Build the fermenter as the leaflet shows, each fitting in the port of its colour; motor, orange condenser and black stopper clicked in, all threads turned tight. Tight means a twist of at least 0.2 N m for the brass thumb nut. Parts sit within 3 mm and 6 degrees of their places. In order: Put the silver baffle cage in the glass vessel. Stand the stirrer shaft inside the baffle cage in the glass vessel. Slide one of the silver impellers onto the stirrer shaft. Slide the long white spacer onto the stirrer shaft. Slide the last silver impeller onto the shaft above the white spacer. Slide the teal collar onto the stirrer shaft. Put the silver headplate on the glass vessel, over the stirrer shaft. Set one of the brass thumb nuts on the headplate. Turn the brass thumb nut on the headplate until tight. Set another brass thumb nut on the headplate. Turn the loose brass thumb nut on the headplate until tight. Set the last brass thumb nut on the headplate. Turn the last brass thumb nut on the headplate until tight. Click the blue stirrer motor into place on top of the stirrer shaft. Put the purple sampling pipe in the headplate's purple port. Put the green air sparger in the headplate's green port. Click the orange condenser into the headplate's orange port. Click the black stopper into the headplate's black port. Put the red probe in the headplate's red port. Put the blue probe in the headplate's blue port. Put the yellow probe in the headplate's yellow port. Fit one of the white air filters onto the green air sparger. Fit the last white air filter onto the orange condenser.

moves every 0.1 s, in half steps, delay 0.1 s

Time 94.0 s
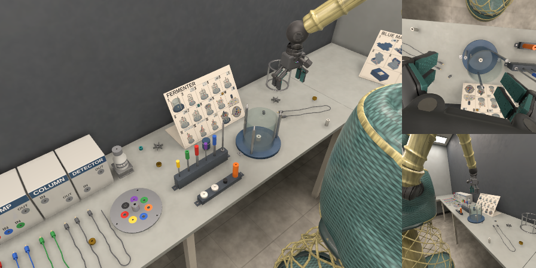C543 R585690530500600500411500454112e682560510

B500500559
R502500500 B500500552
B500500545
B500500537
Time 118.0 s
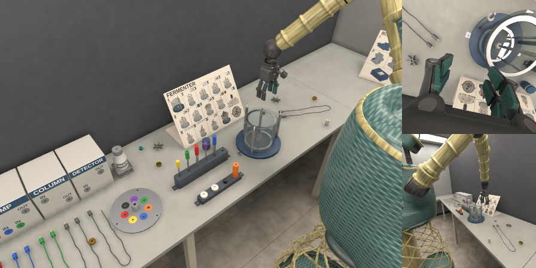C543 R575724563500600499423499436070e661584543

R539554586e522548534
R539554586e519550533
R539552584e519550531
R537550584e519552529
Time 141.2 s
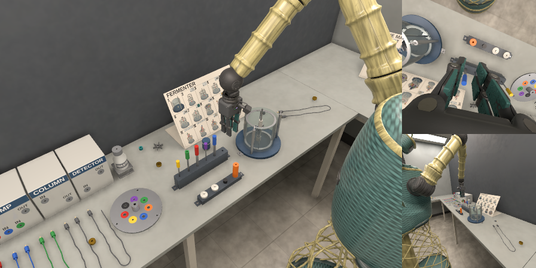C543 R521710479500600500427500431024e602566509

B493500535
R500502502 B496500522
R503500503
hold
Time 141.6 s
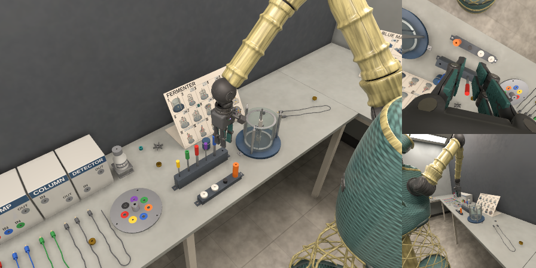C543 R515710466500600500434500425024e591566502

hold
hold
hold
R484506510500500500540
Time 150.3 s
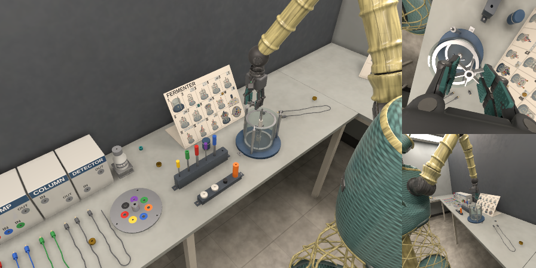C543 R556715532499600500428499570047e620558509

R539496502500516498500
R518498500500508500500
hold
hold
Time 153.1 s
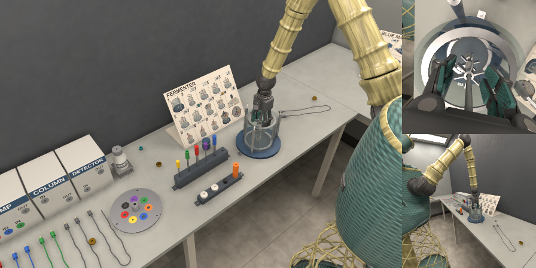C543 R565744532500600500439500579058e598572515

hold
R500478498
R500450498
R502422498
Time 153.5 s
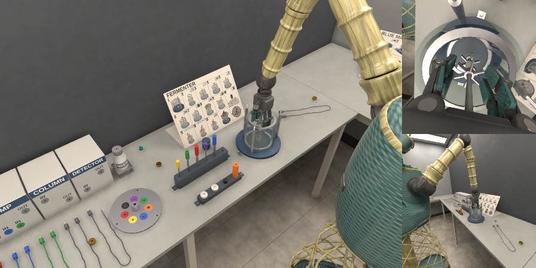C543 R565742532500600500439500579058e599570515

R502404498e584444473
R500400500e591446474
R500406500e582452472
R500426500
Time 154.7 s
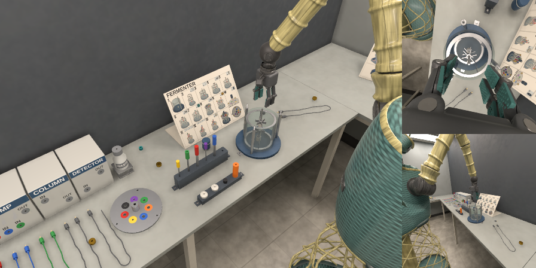C543 R564711531500600500438500579058e625553504

R490502500 B531501540
B533501541
R495500497 B526501533
B513500517
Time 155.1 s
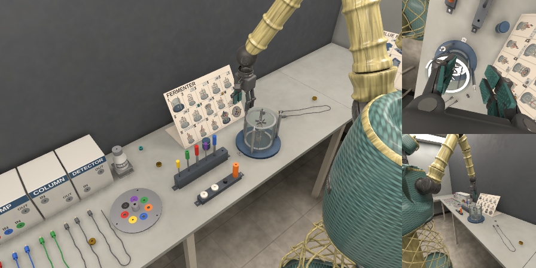C543 R536711524500600500430500572058e601553503

R516494499
hold
hold
hold
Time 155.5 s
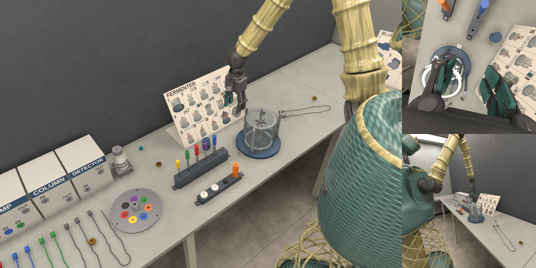C543 R531710522500600500428499570058e594553503

hold
hold
hold
hold
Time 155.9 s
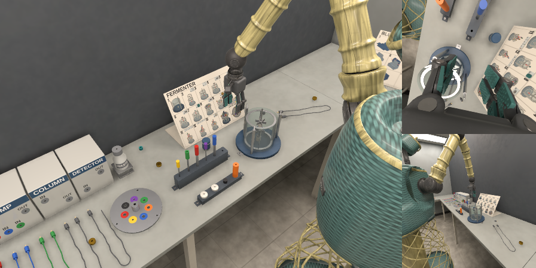C543 R530711522500600500428500569058e594553503

hold
R478506501500494500484
R455514500500488500500
R429524501500482500500
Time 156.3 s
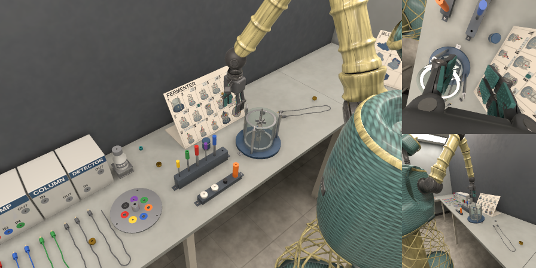C543 R528711522500600500427500568053e593554503

R410532501500478500500e439542530
R402534501500476500500e434550533
R400534503500474500500e431554530
R398534502500474502500e432558525
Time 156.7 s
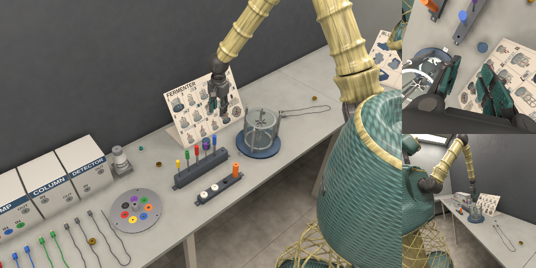C543 R510718522501600500417500556042e579563509

R396534500500472502500e433560523
R396534500500472502500e435562522
R396534502500474502500
R396536502498474502500
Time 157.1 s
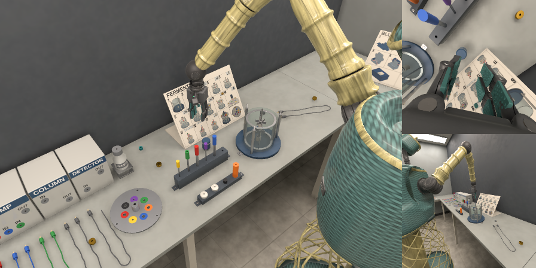C543 R488725523501600500407501538042e564576514

R396534502498474502500
R396534502500472502500e439572509
R396534500500472502500e440576507
R398538500500474502500e439580503
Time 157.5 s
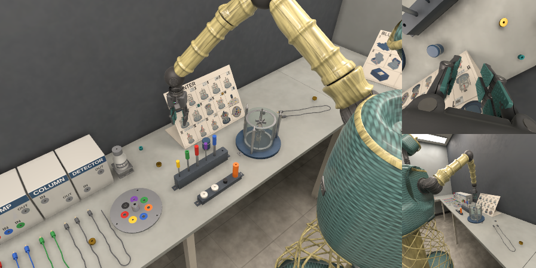C543 R465733525501600500402501518042e550591517

R398540502500474502500e438584497
R400544501500474502500e439586491
R402550501500474502500e440592487
R406554500501476504500e441596482
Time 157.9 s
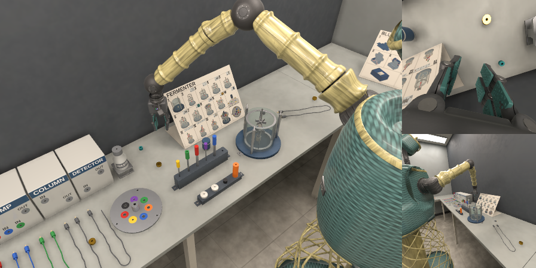C543 R443742526501600499400501499042e536610517

R408558500501478504500e442604478
R414556500500478502500
R422554499500478502500
R438542499500484502500
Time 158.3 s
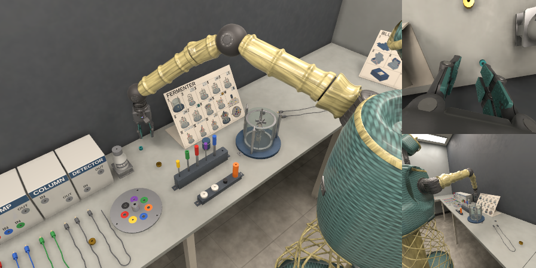C543 R423754527501600499402501481042e523633512

R459528499501490504500
R479510498501494504500
hold
hold
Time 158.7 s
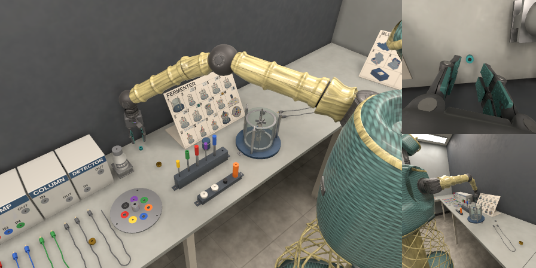C543 R413761527501600499404500473042e517647507

hold
R501518494
R506536489502500500500
R508550488
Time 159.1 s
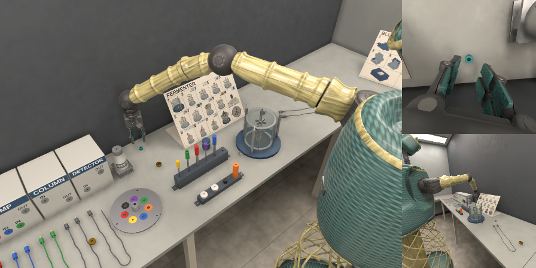C543 R413762527500600499404500472042e517648507

R506552490
R505544495
R502532498
R500514498
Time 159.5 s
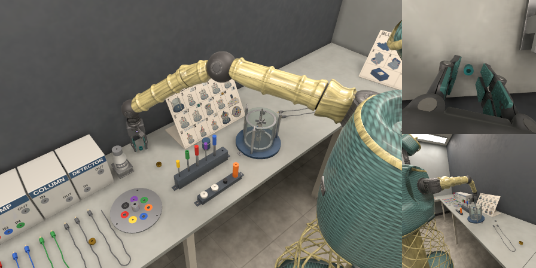C543 R414773525501600500404501472042e515654505

hold
hold
R502500500500500502460
R500500500500500500460
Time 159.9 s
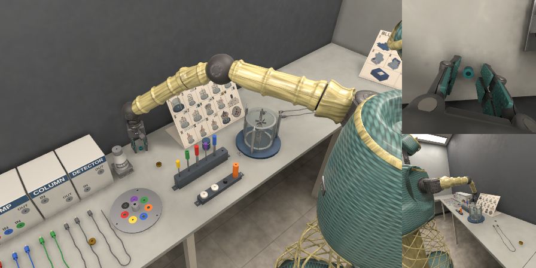C543 R414775525500600500404500472042e515656505

R500498500500500500460
R500498498
Re501504506
hold
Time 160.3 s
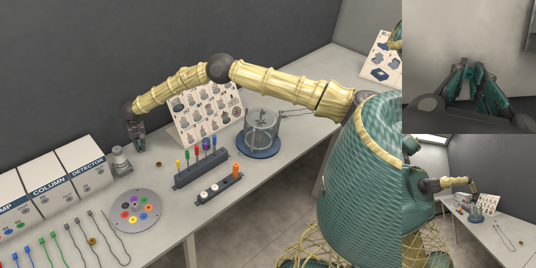C543 R414775525500600500404500472015e515655505

hold
hold
hold
R502494500
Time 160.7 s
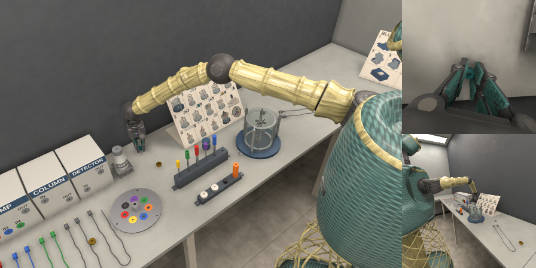C543 R414775525500600500404500472015e515656506

R500484500
R502460500
R503434497
R507410496
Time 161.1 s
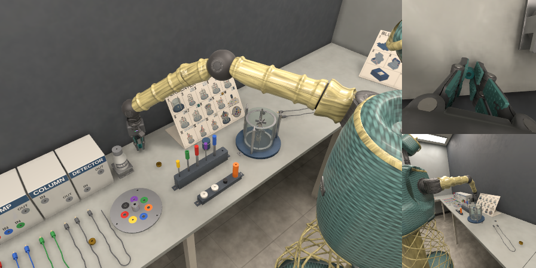C543 R414770525499600500404500472015e516652506

R509396496e521420512
R509392496e526422515
R511392495e525424511
R513392495e526426509
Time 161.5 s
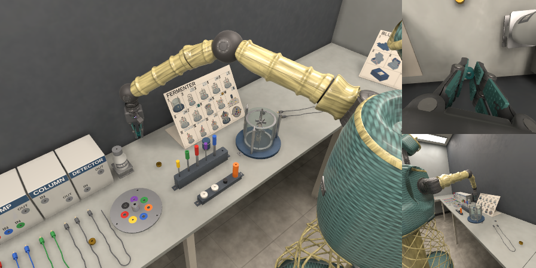C543 R416747524499600501404499472015e521635509

R511390495
R511392494
R511392494
R511398495e527444502
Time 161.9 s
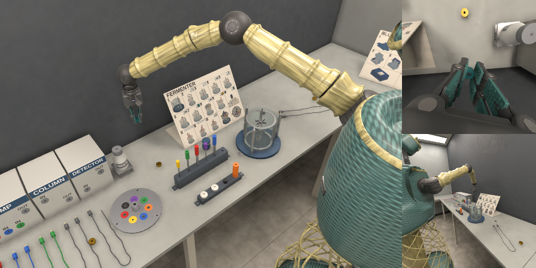C543 R419724523499600500404499472015e527618510

R511408495500500498500e525454503
R507428496e518466500
R505450497
R502476498
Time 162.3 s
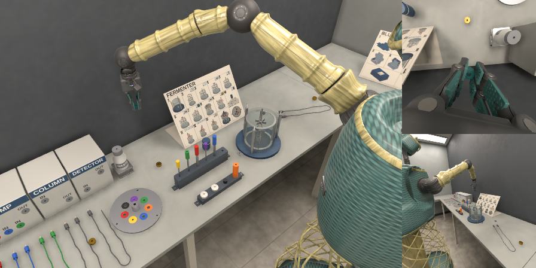C543 R421706522500600500404500472015e533607510

hold
hold
hold
hold
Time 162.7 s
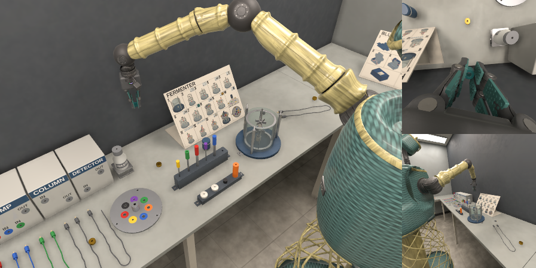C543 R421704522500600500404500472015e533606510

B496500495
B483500483
B468501467
R517488502 B458502455
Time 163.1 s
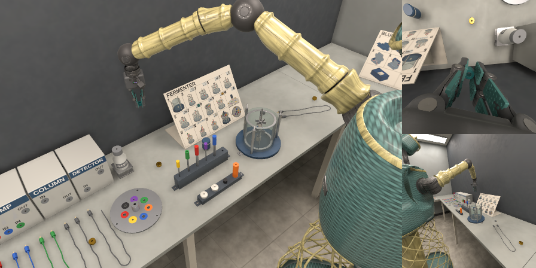C543 R428706527501600500403501475015e539606511

B457502453
B464502462
B477501477
hold
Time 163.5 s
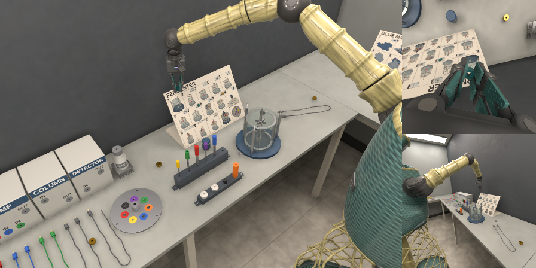C543 R470700549498600500401498488015e574604520

R466530495
hold
hold
R522484499
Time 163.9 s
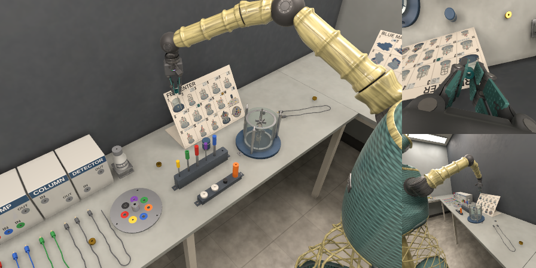C543 R465705549501600500401501488015e576605519

hold
hold
hold
hold
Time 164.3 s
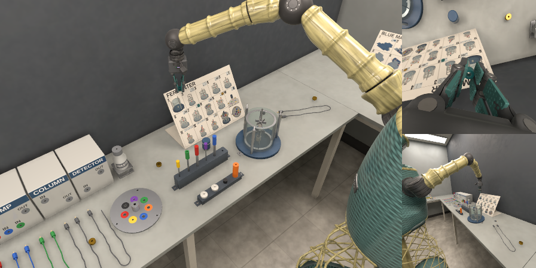C543 R468703549500600500401500488015e577605519

hold
R529492492
R545502488
R567508487
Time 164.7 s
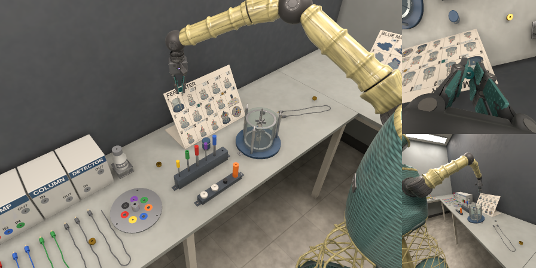C543 R471704548500600500401500488015e578604520

R588508489e567452524
R599506486e575452526
R603506484e575454525
R602508482e574456521
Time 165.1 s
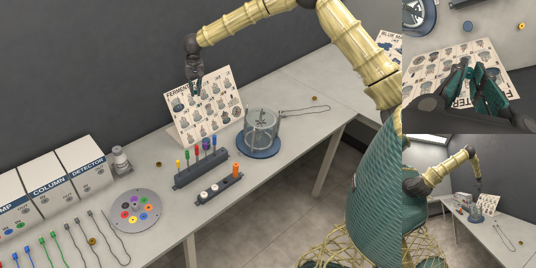C543 R490706545499600500401499488015e592593524

R602510482e573458517
R603510484e572462513
R603508484e572466511
R605508483e574468510
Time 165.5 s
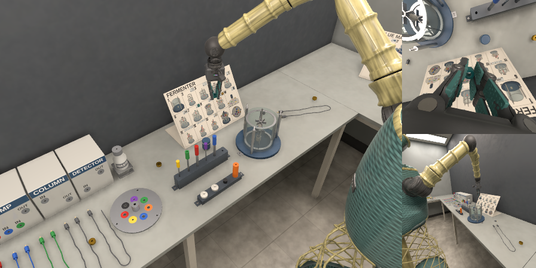C543 R512709541499600500401499488015e608584527

R603508484e571468507
R603508484e571470505
R603508484e570472501
R603508484e569474499
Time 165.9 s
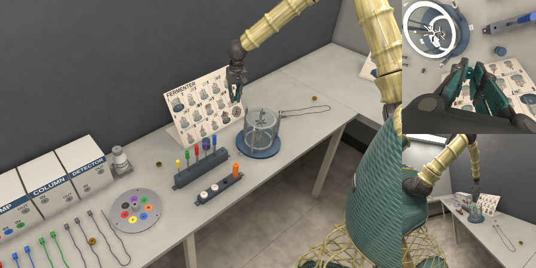C543 R535711537499600500401499488015e625577529

R601508484e569476497
R595508485e565478496
R587508487e558480493
R567506489e543484493
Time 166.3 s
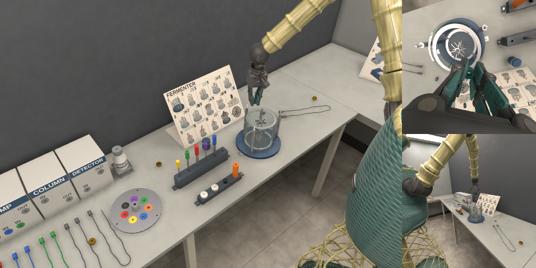C543 R557713533499600500401499488015e641571528

R545504492
R521500495
R506498499
R500500500
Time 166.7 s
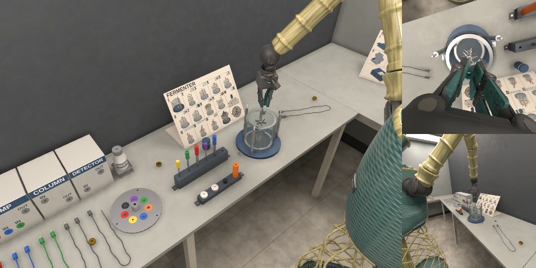C543 R565714531500600500401500487015e648569527

hold
R500502500
R498514500
R496528501498500500500
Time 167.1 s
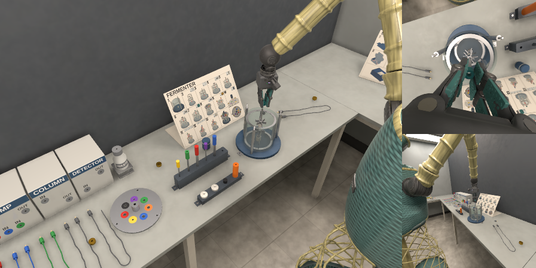C543 R565715531500600500401500487015e647569527

R496530501
R498524500
R500520498e487508507
R500518498e487508507
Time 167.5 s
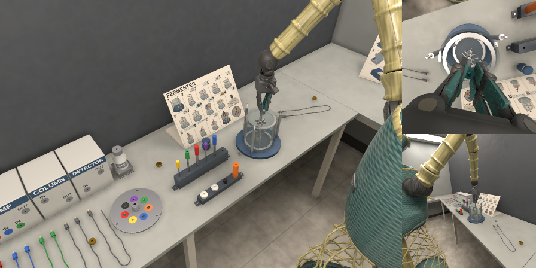C543 R564721532500600499401500487015e643571528

R500510498e493504504
hold
hold
hold
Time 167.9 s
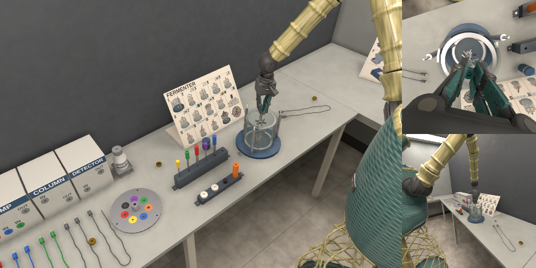C543 R564723532500600499401500488015e641572530

hold
R500518500
R500538500
R500548500e463518508
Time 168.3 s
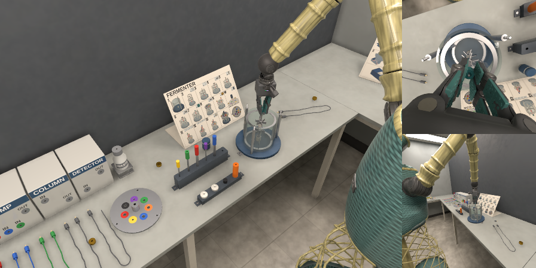C543 R565725531500600499401500488015e640573530

R500548500e463520508
R500548498e463522508
R500548498e460522507
R500544498e462520504
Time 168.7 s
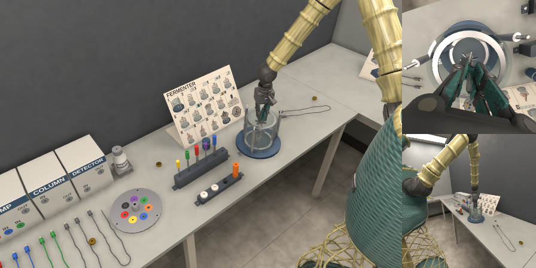C543 R564736532500600499401500488015e631578532

R500540498e466518503
R502536498e470516504
R502532500e474514504
R500528500e478514503
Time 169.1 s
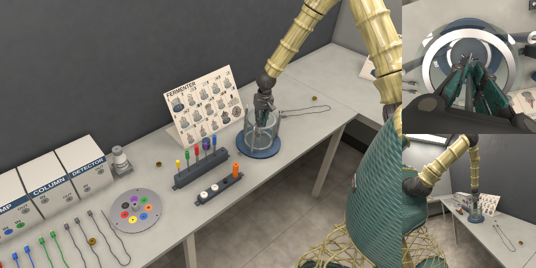C543 R564744532500600499401500488015e624581533

R500524498e480514502
R502524498e480512502
Re486512503
hold
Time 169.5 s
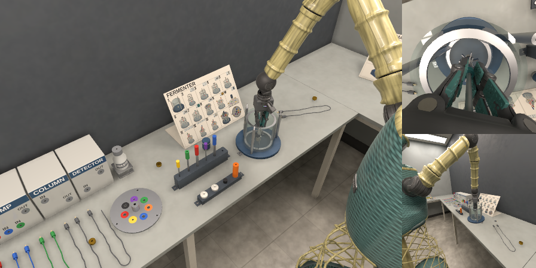C543 R564745531500600500401500488015e621582532

hold
R502512500
R500502500498500500512
R500500500
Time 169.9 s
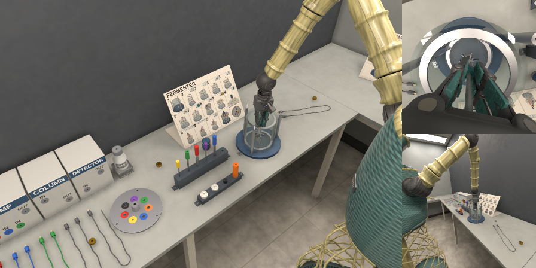C543 R564745531499600499401499488015e622582532

hold
hold
R502494498
R500472500e522486497
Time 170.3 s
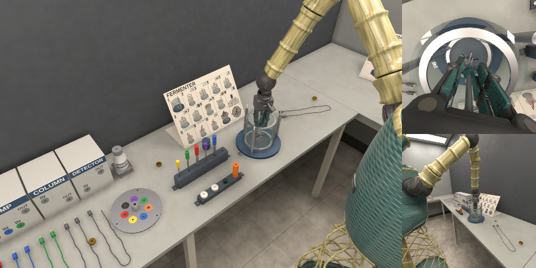C543 R564745531499600499401499488027e623582533

R500448500e544474496
R502426498e560468493
R502416498e567466489
R500412498e568466485
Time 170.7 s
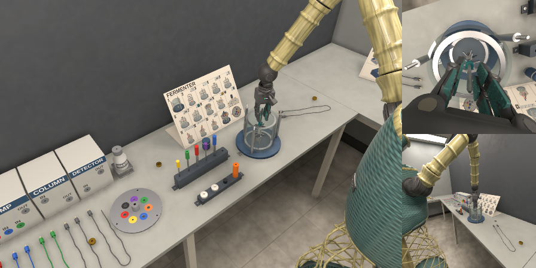C543 R565732532499600499401499488027e632577532

R493416495502500498527e560470485
R471430482
R447448463500500500500
R424476445
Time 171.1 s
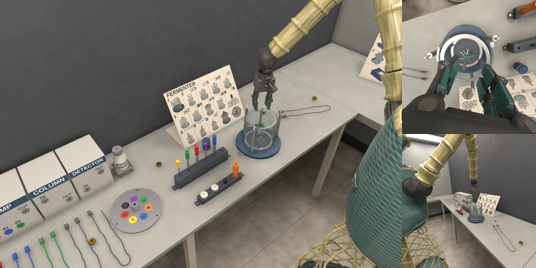C543 R561715529500600500401499487054e643570528

R414498437e417500475
R410508436e409508477
R411512438e408512473
R412514435e410514471
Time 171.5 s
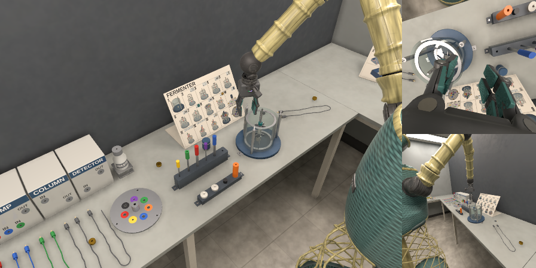C543 R542715516500600500401500487054e627569522

R412512433e413516468
R410512434e417518465
R410512436e418520463
R413512437e420522462
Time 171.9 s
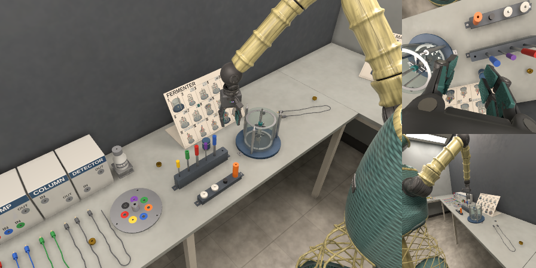C543 R522717502500600500401500488054e606572514

R412512435e424524461
R412512435e425528459
R410512436e427530459
R410512436e429532456
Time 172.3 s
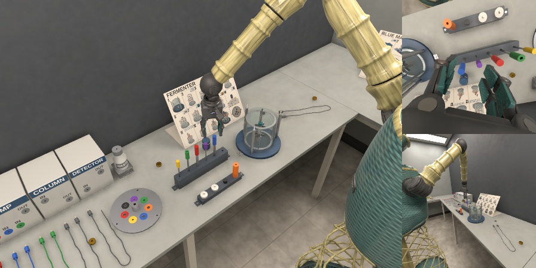C543 R503720488500600500401500488054e589578505

R412512435e431534456
R412512435e433538455
R413512437e434540453
R411514438e436544453
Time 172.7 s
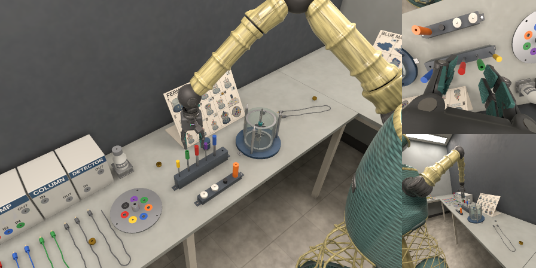C543 R483722475500600500401500488054e573585495

R411516438e438548450
R414524437e440554450
R417532438e440560450
R420542442e439568448
